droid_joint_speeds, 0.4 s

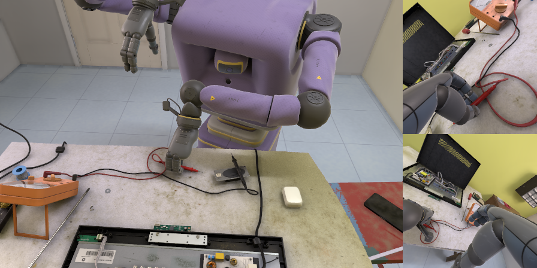R joints 125 32 -74 114 -102 102 -101, 526 -107 271, 0 0 -100, 100 0 0, 83, tips 17 -11 104, 26 92 107, 7 92 107. L joints 93 15 -85 95 43 -92 88, 602 26 16, -5 -1 -100, -98 -17 5, 6, tips 17 -28 106, 26 -50 107, 7 -50 107. Torso joints 159. Camera 1064 341 610, -67 -35 -65, -47 88 0

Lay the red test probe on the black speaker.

[0.00, 0.00, 0.00, 0.00, 0.00, 0.00, 0.00, 0.00, 0.000, 0.000, 0.000, 0.000, 0.000, 0.000, 0.000, 0.000, 0.000, 0.14, 0.17, 0.03, 0.17, 0.17, 0.14, -0.31, 1.00, 0.000, 0.000, 0.000, 0.000, 0.000, 0.000, 0.000, 0.000, 0.000, 0.000]
